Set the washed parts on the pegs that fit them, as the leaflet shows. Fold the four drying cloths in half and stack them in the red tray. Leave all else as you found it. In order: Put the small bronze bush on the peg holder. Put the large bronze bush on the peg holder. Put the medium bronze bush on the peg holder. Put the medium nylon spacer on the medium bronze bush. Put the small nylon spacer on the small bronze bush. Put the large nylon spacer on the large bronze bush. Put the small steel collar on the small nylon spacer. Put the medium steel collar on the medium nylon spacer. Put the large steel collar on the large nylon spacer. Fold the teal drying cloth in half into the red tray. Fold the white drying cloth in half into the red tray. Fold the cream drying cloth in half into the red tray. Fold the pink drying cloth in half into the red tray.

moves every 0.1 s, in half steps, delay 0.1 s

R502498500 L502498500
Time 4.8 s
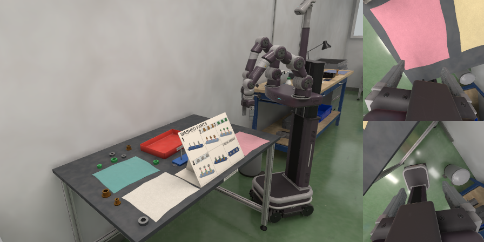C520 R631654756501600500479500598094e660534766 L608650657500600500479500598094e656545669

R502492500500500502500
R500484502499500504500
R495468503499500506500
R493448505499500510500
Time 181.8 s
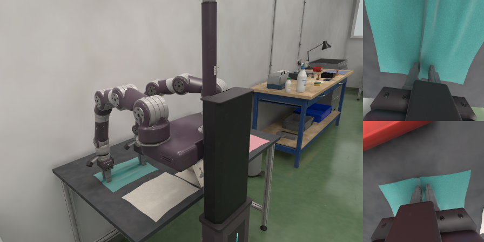C520 R434692579501600500568499427014e463574564 L390691541499600500567501426028e412572518

L502504498500500500508
hold
L502504498500500500508
hold
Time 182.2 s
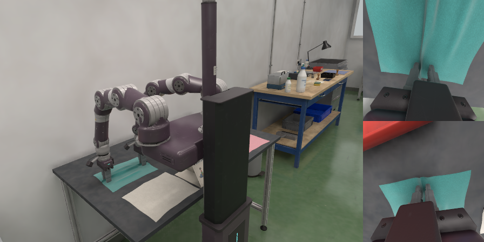C520 R434692580501600500568500427012e463573564 L390691541499600500567501426024e412572518

L502504498500500500508
hold
L502504498500500500508
hold
L502504498500500500508
hold
L502504498500498500508
hold
L502504498500500500508
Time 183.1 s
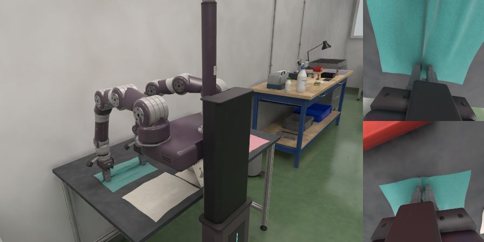C520 R434692580501600500568500427012e463573564 L390691541499600500568501426019e412572518

hold
L502504500500500500508
hold
L500504498500500500508
hold
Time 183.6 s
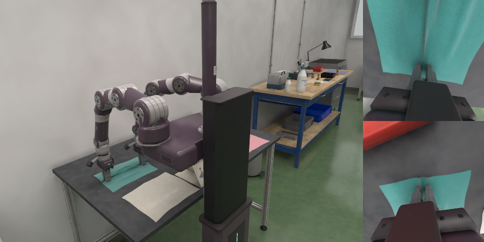C520 R434692580501600500568500427012e463573564 L390691541499600500568501426016e412572518

L502504498500500500508
hold
L502504498500500500508
R504506499500500498496 L502504498500500500504
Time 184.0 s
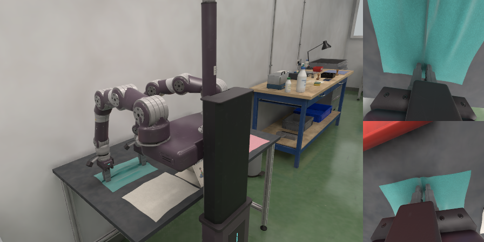C520 R434692580501600500568500427012e463573564 L390691541499600500568501426014e412572518

L502504498500500500504
L503504496500500500504
hold
L505504497498500500504
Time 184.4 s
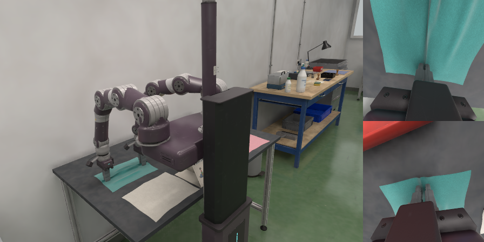C520 R434692580501600500568499427012e463574564 L389691541499600501568501426004e412572518

hold
R507506497500500500497 L505504497498500498504
hold
R508506497500500500497
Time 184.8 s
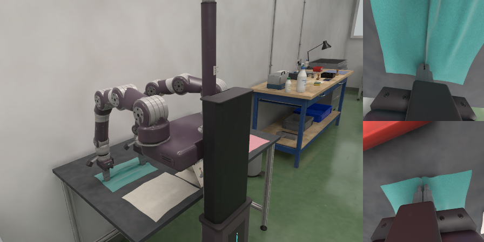C520 R434692580501600500568500427006e463573564 L389691541499600500568501426002e412572518

L505504495500500500500
hold
hold
R508502497 L505502495
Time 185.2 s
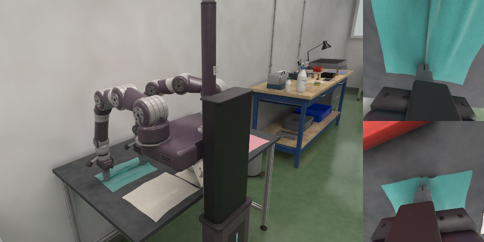C520 R433692580500600501568500427002e463573564 L389691541499600501568501426002e412572518

R508498497498500498504 L505496495
R507488497 L505488497
R505478497 L502476498
R502466498 L502466498
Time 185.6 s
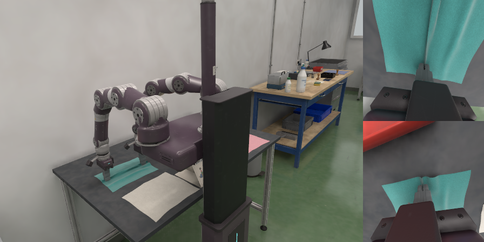C520 R434691579501600500568499427002e464572564 L390690541500600500568500426002e412571518

R502458498 L502458498
R502452498 L502452500
R502450498 L502450500
R502448500 L502448498
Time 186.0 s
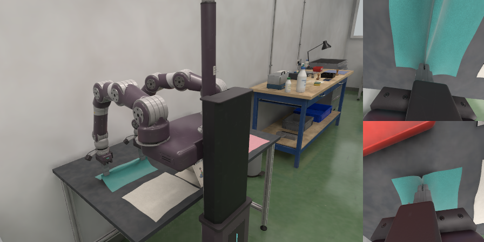C520 R434682579501600500568499427002e464564564 L390681541499600500568501426002e412563517

R502448500 L502448498
R502448500 L502448500
R502448500 L502448500
R501450504 L504448503
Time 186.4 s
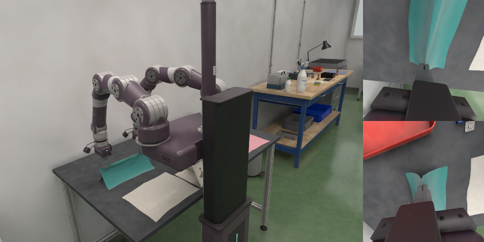C520 R434671579501600500568499427002e465555563 L390670541499600500568501426002e414553516

R503452508 L505450509
R502454516500498498500 L506454515500498500500
R501456524500496498500 L507458519500496500500
R499462532500494500500 L506462525500494500500
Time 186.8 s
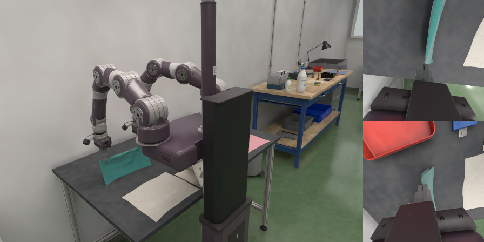C520 R434662582502600500569499427002e467547563 L390660543499600500568501427002e416545515

R499466538500492500500 L508466527500492500500
R498470542500492500500 L508470531500492500500
R500472542500494500500 L510472532500492500500
R500472542500494500500 L510472532500494500500
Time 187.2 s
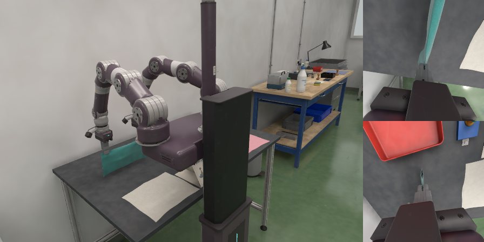C520 R433655590502600500572499431002e470543567 L392654549499600500572501431002e419541517

R500470542502492500500 L510472532500494500500
R501474538502492500500 L508474529500494500500
R499476534500494500500 L506476525500494500500
R500480528500496500500 L507480521500494500500
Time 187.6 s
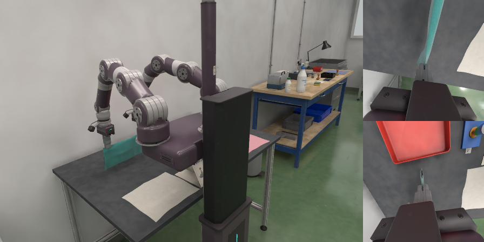C520 R433650599501600500576499435002e473542570 L393648556499600500575501434002e422540519

R501484522500496500500 L506484517
R500488514 L505490511500496500500
R501492508 L503494505
L502496500
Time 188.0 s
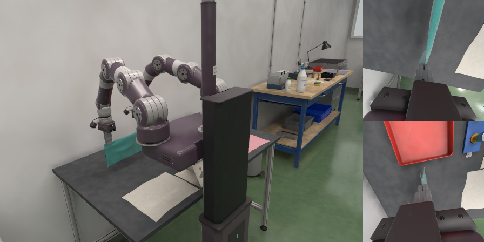C520 R432647603501600500577499437002e474543572 L394646559499600500577500436002e424539520

hold
hold
L502498498
hold
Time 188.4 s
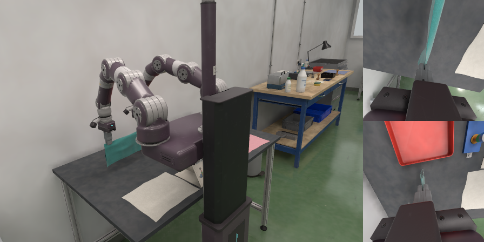C520 R432647603501600500577499437002e474543573 L394645559499600500577500436002e424539520

hold
hold
hold
hold
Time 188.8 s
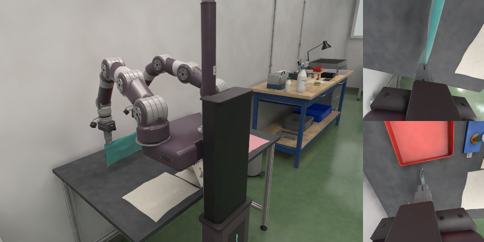C520 R432647603501600500577499437002e474543573 L394645559499600500577500436002e424539520

hold
hold
hold
hold
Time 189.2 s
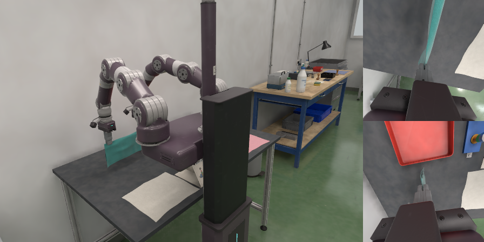C520 R432647603501600500577499437002e474543573 L394645559499600500577500436002e424539520

hold
hold
hold
hold
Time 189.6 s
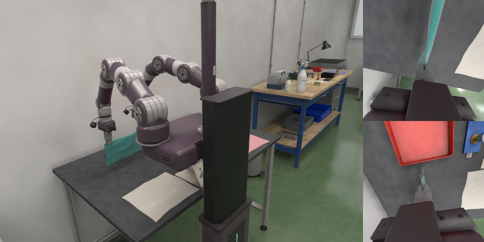C520 R432647603501600500577499437002e474543573 L394645559499600500577500436002e424539520

hold
hold
hold
hold
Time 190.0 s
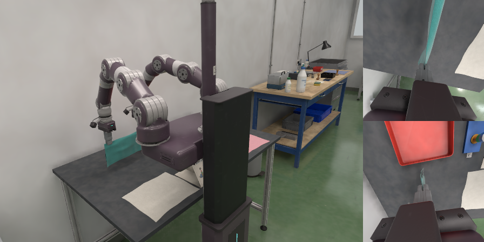C520 R432647603501600500577499437002e474543573 L394645559499600500577500436002e424539520

hold
R503494496 L502496498
R503490496 L502492498
R502484498 L502484498
R502480498 L502478498
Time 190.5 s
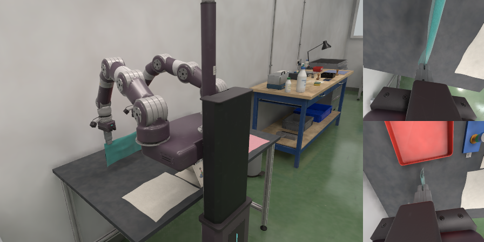C520 R433646603501600500577499437002e474542572 L394645559499600500577500436002e424539520

R502476498 L500476498
R500476498 L500476498
R502482498 L502482498
R502488498 L502488498
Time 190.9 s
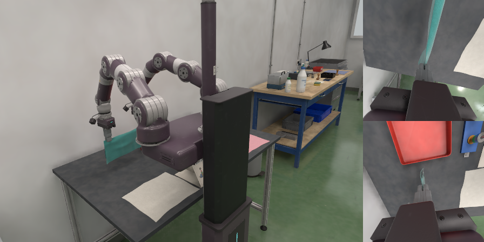C520 R432641603501600500577499437002e475539572 L394640559499600500577501436002e425536519

hold
L500496500
hold
hold
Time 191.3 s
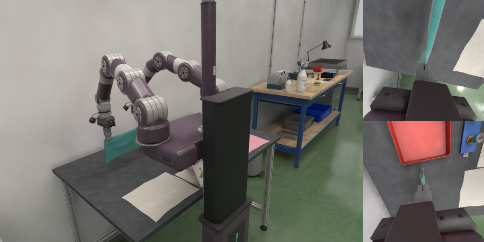C520 R433640603501600500577499437002e475538572 L394639559499600500577500436002e425535518

hold
hold
hold
B501496500
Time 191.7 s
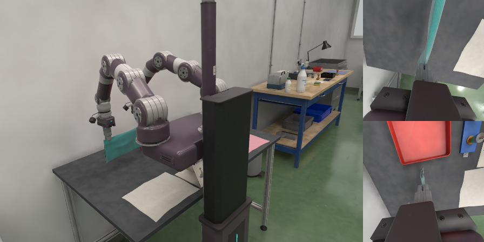C520 R433640603501600500577499437002e475538572 L394639559499600500577500436002e425535518

B502487500
B504476500
B506465500
B508455500
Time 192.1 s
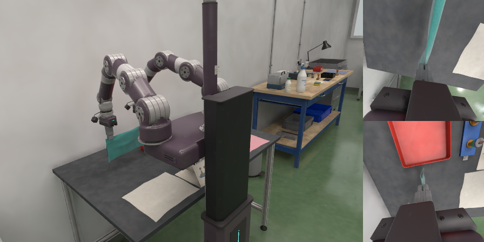C520 R436640608502600500577499437002e478538576 L397639564500600500577500437002e428535523

B510446500
B511440500
B512435500
B512432500
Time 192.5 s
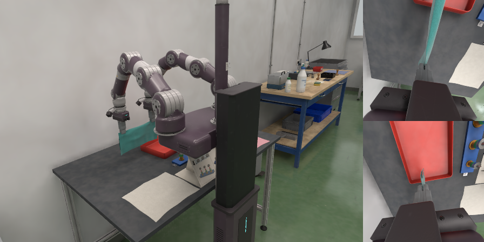C520 R450641628502600500577499437002e490538594 L411639584499600500577500436002e440535541

B512431500
B512433499
B511436499
L501498496 B510440500
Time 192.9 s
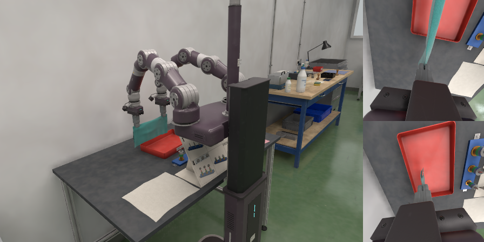C520 R466640652501600500577499436002e507538617 L427639608499600500577500436002e456535564

B509447500
B508456500
B506466500
B504478500
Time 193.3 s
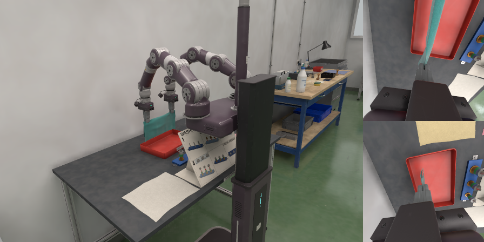C520 R479641669501600499577499436002e520538636 L440639626499600499577500436002e469535582

B502489500
hold
hold
hold
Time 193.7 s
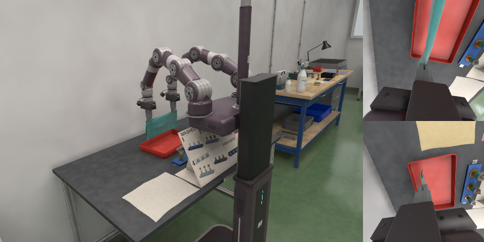C520 R480640672501600500577499437002e523538640 L442639628499600500577500436002e473535587

hold
hold
hold
hold
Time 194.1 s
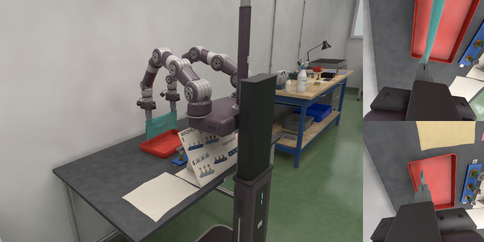C520 R481640672501600500577499436002e523538641 L442639629499600500577500436002e473535587

hold
hold
R500500498 L500500498
R500504500 L500504500
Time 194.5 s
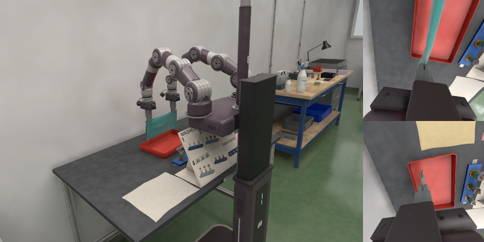C520 R480640672502600500577499436002e523538641 L442639628499600500577500436002e473535587

R497512504 L498512502
R493518505 L495518503
R491522507 L493522505
R489524506 L493524507502500500500
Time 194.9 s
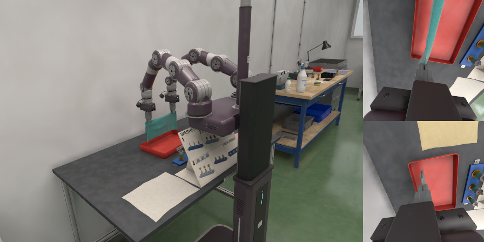C520 R479644673502600500577498436002e522541641 L441642629499600499577500436002e472537588

R489524508 L493526505
R491526507 L493526505
R493526507 L495526503
R493528505 L495528503
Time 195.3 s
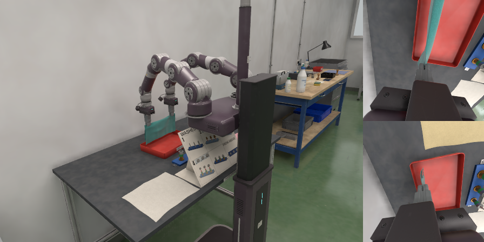C520 R477649675502600500577498436002e520548643 L439648631500600500577500436002e470543590

R496528501502500500500 L498528502
R500530498 L500530500
R505528497 L505528497
R507528495 L507528493
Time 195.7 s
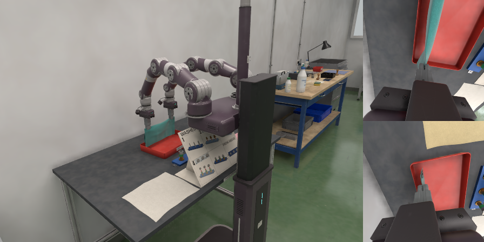C520 R476656676502600500577499436002e519554643 L438655631500600500577500436002e469548591

R511524492 L512524490
R516522486 L516522486
R521520483 L518520484
R521518483 L521518483
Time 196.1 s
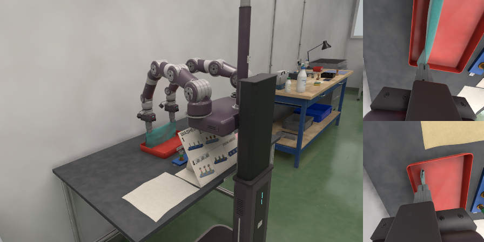C520 R478661674502600500577499436002e518556644 L441660629499600500577501436002e469551592

R518516484 L519516482
R516514486 L516514486
R512510490 L511508492
R507504495 L509504495
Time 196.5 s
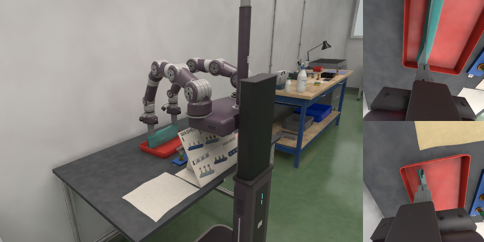C520 R481665671502600500577499437002e519556643 L444664627499600500577501436002e469551592

R505500497
L503500496
hold
hold
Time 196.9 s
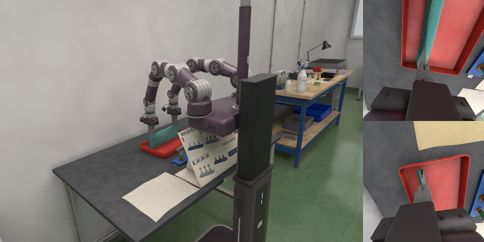C520 R482665671502600500577499437002e519556643 L444664626499600500577501436002e470551592

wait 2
R500498500 L500498500
R498498502 L498498502
R493498505 L493498507
R489498508 L488496510
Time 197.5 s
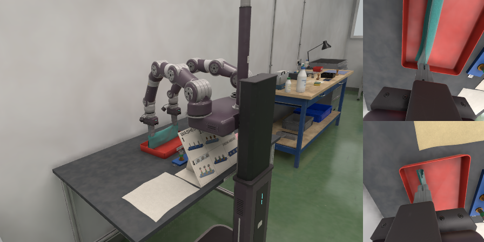C520 R481665671502600500577499436002e519556643 L444664627499600500577501436002e469552592

R486498512 L484496512
R484498514 L484500512
R489508508 L489508508
R495516503 L495516503502500500500
